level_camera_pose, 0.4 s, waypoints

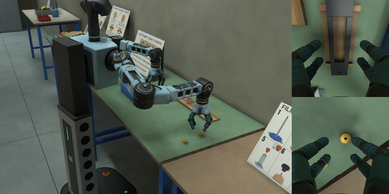R 268 766 1289, -1 100 2, 95 2 -32, 40, tips 19 -28 131, 19 28 131, -19 28 131, -19 -28 131. L 60 766 1803, -1 100 0, -88 -1 -47, 67, tips 19 42 131, 19 -42 131, -19 -42 131, -19 42 131. Base. Camera 826, 0 42 91, 100 0 0
R567691572499600502595502468040t500500500i500500500m500500500r500500500 L515691701499600500412499453067t500500500i500500500m500500500r500500500 B500500500

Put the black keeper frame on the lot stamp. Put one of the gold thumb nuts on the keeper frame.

R569695568500600500594500466039t499500500 L516692700500600500412500453068
